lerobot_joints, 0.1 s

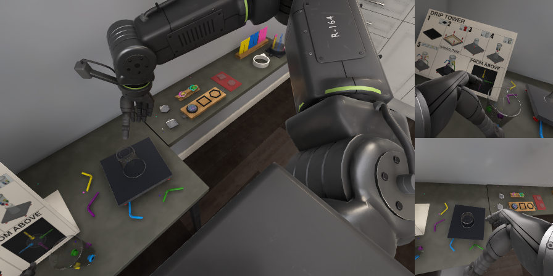R joints 115 45 -117 119 90 -64 113, 455 -110 325, -26 48 -84, 74 -46 -49, 81, tips 13 -17 100, 17 94 102, 3 95 102, -10 96 99, -24 93 81. L joints -38 46 -10 123 -23 -19 125, 366 226 115, 45 -69 -57, -84 -54 0, 81, tips 13 16 100, 17 -93 103, 3 -96 102, -11 -96 99, -22 -89 85. Torso joints 802. Base. Head -41 54. Camera 107 -48 702, 44 -38 -81, -66 -75 0
{"right_j1.pos": 115.3, "right_j2.pos": 45.5, "right_j3.pos": -116.9, "right_j4.pos": 119.2, "right_j5.pos": 89.9, "right_j6.pos": -64.0, "right_j7.pos": 112.9, "right_grip.pos": 100, "right_thumb_x.pos": 12.6, "right_thumb_y.pos": -16.8, "right_thumb_z.pos": 99.6, "right_index_x.pos": 17.2, "right_index_y.pos": 93.6, "right_index_z.pos": 102.3, "right_middle_x.pos": 3.3, "right_middle_y.pos": 95.5, "right_middle_z.pos": 101.9, "right_ring_x.pos": -10.3, "right_ring_y.pos": 96.3, "right_ring_z.pos": 99.3, "right_little_x.pos": -23.8, "right_little_y.pos": 93.1, "right_little_z.pos": 81.5, "left_j1.pos": -37.7, "left_j2.pos": 46.1, "left_j3.pos": -9.7, "left_j4.pos": 123.5, "left_j5.pos": -23.2, "left_j6.pos": -18.9, "left_j7.pos": 125.1, "left_grip.pos": 100, "left_thumb_x.pos": 12.6, "left_thumb_y.pos": 15.9, "left_thumb_z.pos": 100.1, "left_index_x.pos": 17.4, "left_index_y.pos": -92.7, "left_index_z.pos": 102.7, "left_middle_x.pos": 3.5, "left_middle_y.pos": -95.8, "left_middle_z.pos": 102.5, "left_ring_x.pos": -10.7, "left_ring_y.pos": -96.1, "left_ring_z.pos": 99.3, "left_little_x.pos": -22.4, "left_little_y.pos": -89.1, "left_little_z.pos": 84.8, "t1.pos": 801.6, "forward.pos": 0.0, "left.pos": 0.0, "turn_left.pos": 0.0, "pan.pos": -41.3, "tilt.pos": 54.4}

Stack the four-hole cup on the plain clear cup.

{"right_j1.pos": 115.3, "right_j2.pos": 45.4, "right_j3.pos": -116.9, "right_j4.pos": 119.1, "right_j5.pos": 89.9, "right_j6.pos": -63.9, "right_j7.pos": 112.8, "right_grip.pos": 100, "right_thumb_x.pos": 12.5, "right_thumb_y.pos": -17.5, "right_thumb_z.pos": 99.5, "right_index_x.pos": 18.0, "right_index_y.pos": 95.7, "right_index_z.pos": 100.5, "right_middle_x.pos": 3.4, "right_middle_y.pos": 95.5, "right_middle_z.pos": 101.8, "right_ring_x.pos": -10.2, "right_ring_y.pos": 96.5, "right_ring_z.pos": 99.2, "right_little_x.pos": -23.9, "right_little_y.pos": 93.1, "right_little_z.pos": 81.5, "left_j1.pos": -35.0, "left_j2.pos": 44.9, "left_j3.pos": -12.1, "left_j4.pos": 122.1, "left_j5.pos": -23.3, "left_j6.pos": -19.6, "left_j7.pos": 124.2, "left_grip.pos": 100, "left_thumb_x.pos": 12.6, "left_thumb_y.pos": 16.6, "left_thumb_z.pos": 100.1, "left_index_x.pos": 17.7, "left_index_y.pos": -95.8, "left_index_z.pos": 100.1, "left_middle_x.pos": 3.5, "left_middle_y.pos": -95.9, "left_middle_z.pos": 102.5, "left_ring_x.pos": -10.6, "left_ring_y.pos": -96.2, "left_ring_z.pos": 99.2, "left_little_x.pos": -23.4, "left_little_y.pos": -91.1, "left_little_z.pos": 83.4, "t1.pos": 801.5, "forward.pos": 0.0, "left.pos": 0.1, "turn_left.pos": 0.0, "pan.pos": -41.2, "tilt.pos": 54.3}
